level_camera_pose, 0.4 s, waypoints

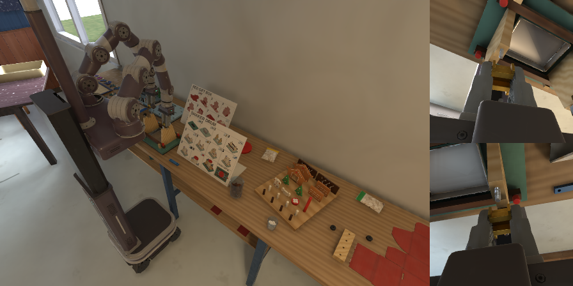R -307 817 1131, -14 98 -16, 76 0 -65, 23. L -426 770 1282, -10 99 -14, 91 3 -42, 23. Base. Camera 993, 0 65 76, 100 0 0
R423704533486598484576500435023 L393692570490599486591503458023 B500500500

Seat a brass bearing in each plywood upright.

R424704533486598484576500435013 L388703564486598483576500435000
